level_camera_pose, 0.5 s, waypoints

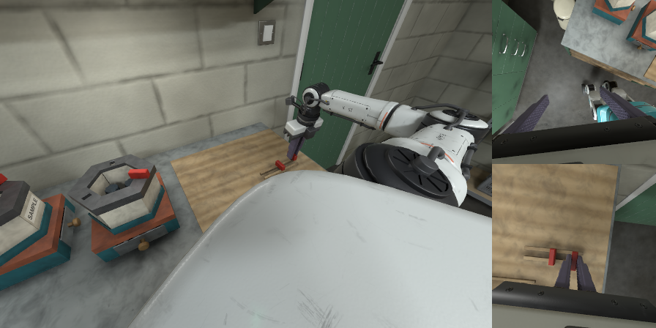R 186 467 589, -8 98 16, 87 -1 49, 13. L -391 96 -228, 0 100 0, 47 0 88, 128. Base. Head -62 41. Camera 1352, 0 66 75, 100 0 0
R546617397492598516587499549013 L402524193500600500547500588128 B500500500 E500500

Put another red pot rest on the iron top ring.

R507598384492598516587499550000
